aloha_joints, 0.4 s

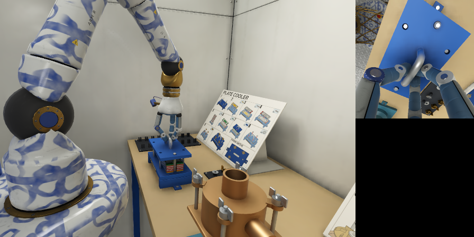R joints -10 19 9 117 -4 46 37, 431 114 983, -3 -1 -100, 96 -28 -3, 1, tips 0 -14 146, 5 3 146, -5 3 146. Torso joints 576. Base. Camera 53 -462 1232, 56 79 -25, 82 -57 2
[-0.167, 0.336, 0.153, 2.041, -0.070, 0.801, 0.645, 0.01, 0.000, -0.014, 0.146, 0.005, 0.003, 0.146, -0.005, 0.003, 0.146, 0.576, 0.000, 0.000, 0.000]

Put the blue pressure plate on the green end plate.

[-0.171, 0.367, 0.149, 2.056, -0.077, 0.755, 0.650, 0.15, 0.000, 0.007, 0.133, -0.022, -0.012, 0.123, 0.021, -0.012, 0.123, 0.576, 0.000, 0.000, 0.000]
